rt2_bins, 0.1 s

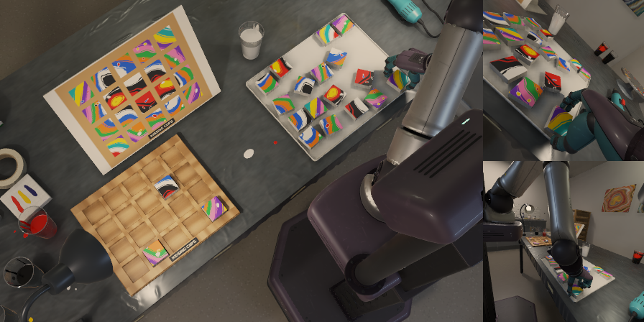R 362 -323 23, 0 0 -100, 95 31 0, 57, tips 15 11 124, 24 82 125, 6 83 125, -10 40 66, -21 39 60. Base. Camera -64 463 1448, 29 -17 -94, -51 -86 0

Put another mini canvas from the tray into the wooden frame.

0 128 128 128 128 128 128 129 128 128 128 128 128 128 128 128 128 128 128 128 128 128 128 128 128 128
